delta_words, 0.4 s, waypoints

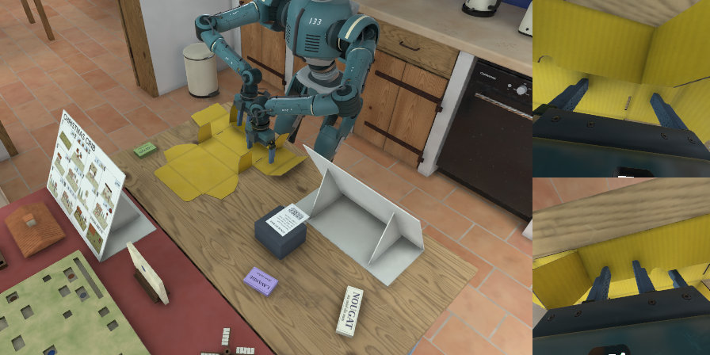R -88 984 1333, -18 97 -18, 69 -1 -73, 39. L -18 1001 1183, 0 100 0, 69 0 -72, 110. Base. Camera 1816, 0 69 72, 100 0 0

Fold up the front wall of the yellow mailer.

R right 5 up 12 away 6 tipnear 2 cw 1 tipleft 2 open 1 L right 3 down 12 away 1 cw 1 tipright 1 open 1
